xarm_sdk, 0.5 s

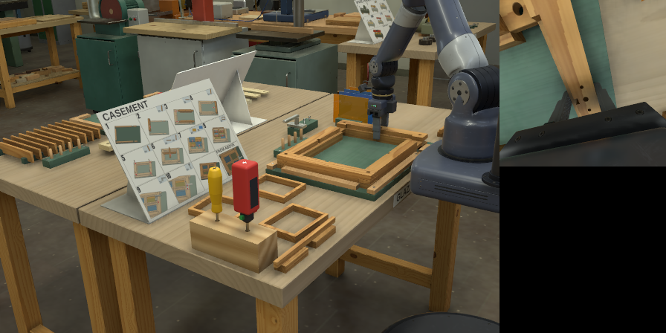R 393 -172 41, 0 0 -100, -1 -100 0, 45. Base. Camera -321 1456 642, 57 -73 -38, -80 -60 -4
arm.set_servo_cartesian([392.9, -172.3, 41.0, -179.9, -0.1, -0.5])
arm.set_gripper_position(347)
base.move(0.0, 0.0, 0.0)

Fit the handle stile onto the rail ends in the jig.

arm.set_servo_cartesian([393.6, -139.6, 40.7, -180.0, -0.1, -0.5])
arm.set_gripper_position(274)
base.move(0.0, 0.1, 0.0)
